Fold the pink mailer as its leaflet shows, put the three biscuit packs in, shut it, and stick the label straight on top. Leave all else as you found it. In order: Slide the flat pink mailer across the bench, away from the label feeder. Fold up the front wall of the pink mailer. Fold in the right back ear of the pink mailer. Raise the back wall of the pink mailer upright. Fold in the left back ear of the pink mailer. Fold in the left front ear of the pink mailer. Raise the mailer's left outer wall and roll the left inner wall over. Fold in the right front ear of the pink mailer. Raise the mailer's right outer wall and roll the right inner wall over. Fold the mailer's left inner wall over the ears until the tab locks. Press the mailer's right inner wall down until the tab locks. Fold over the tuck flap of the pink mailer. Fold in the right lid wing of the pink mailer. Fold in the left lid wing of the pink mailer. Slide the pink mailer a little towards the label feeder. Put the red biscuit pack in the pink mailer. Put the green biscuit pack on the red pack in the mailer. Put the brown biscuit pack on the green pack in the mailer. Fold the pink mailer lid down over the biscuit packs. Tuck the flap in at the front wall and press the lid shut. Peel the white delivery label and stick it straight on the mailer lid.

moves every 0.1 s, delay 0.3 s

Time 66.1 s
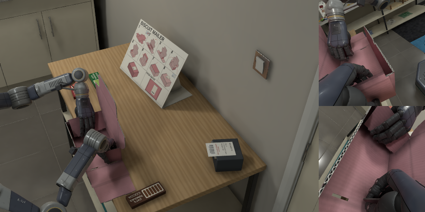C540 R447812529524597493483511598007t514539624i520551620m504571623r488573622l472575609e410789445 L411806574478597489455500589050t515466623i522401625m503402626r487400621l473400605e343781596

L505504488t503473488i498528501
L505503488
Lt503467485i498523500m501505499r501505500
Lt503464484i499521500m501503499r501504500
hold
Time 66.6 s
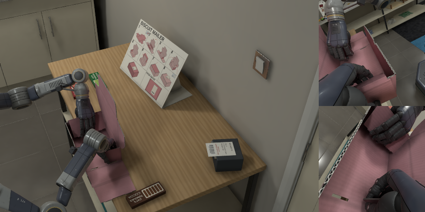C540 R447812529524597492483512598007t514539624i520551620m504570623r488573622l472575609e410789445 L411807573478597489455500589051t515471624i522405625m504406627r487404622l473400605e343782595

hold
L503499495
L504498495
L503498495
L502498496
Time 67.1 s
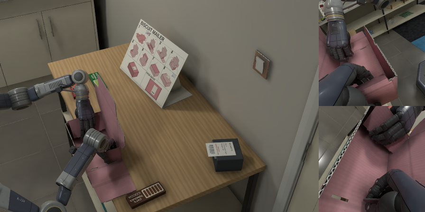C540 R447812529524597492483512598007t513539624i520551620m504570623r488573622l472575609e410788445 L412807572478597489455500589051t515473624i522407626m504407626r488407622l473400605e343782595

L502498498
L501497500
L500497501
L500497502
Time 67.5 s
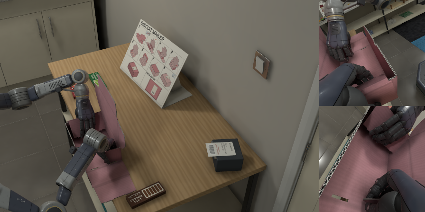C540 R447812529524597492483512598007t513539624i520551620m504570623r488573622l472574609e410788445 L412807572478597489455500589051t515473624i522407626m504407626r488406622l473400605e343782595

L500497503t503467486i498522501m501506500
L499498504
L498498505
L498498506t502471487i498525500m502509499
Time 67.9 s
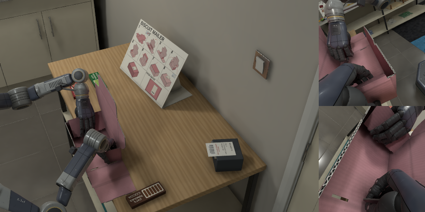C540 R447812529524597493483512598007t514539624i520551620m504570623r488573622l472574609e410789445 L412806573478597489455500589050t515470623i522405625m504404626r488404622l473400605e343782595

L498499506
L498498506
hold
hold
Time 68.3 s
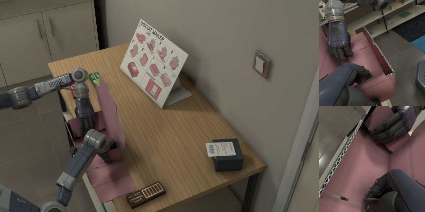C540 R447812529524597493483511598007t514539624i520551620m504571623r488573622l472575609e410789445 L411806574478597489455500590050t515467623i521403625m504402626r488401621l473400605e343781595

hold
L501502495
L505505488
R500516497 L505504489
Lt504466486i499521501m501505500r500506501
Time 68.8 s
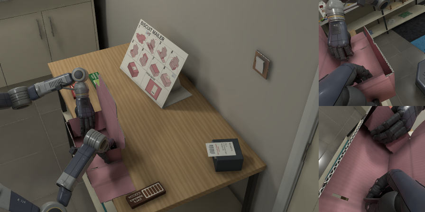C540 R447812529524597493483511598007t514539624i520551620m504571623r488573622l472575609e410789445 L411806574478597489455500589050t514467623i520403625m504402626r487401621l473400605e343781595

L503500494
Lt504464484i499518500m501503500
L503499495t504463484r500502500
hold
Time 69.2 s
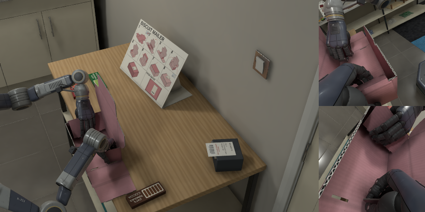C540 R447812529524597492483512598007t513538624i520551620m504570624r488573622l472575609e410788445 L412807572478597489455500589051t515473624i521408626m504407626r488407622l473400605e343782594

L503498496
hold
L502498497
L502498499
L501498500
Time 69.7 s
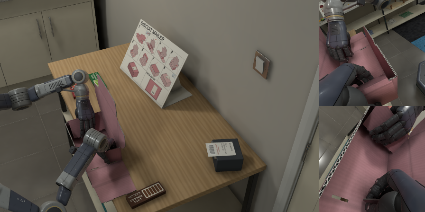C540 R447812529524597492483512598007t513538624i520551620m504570623r488573622l472574609e410788445 L412807572478597489455500589051t515473624i521408626m504407626r488407622l473400605e343782594

L500498501t502465485
L500498502
L500498503t502468486i499520501m501507500
L499498504
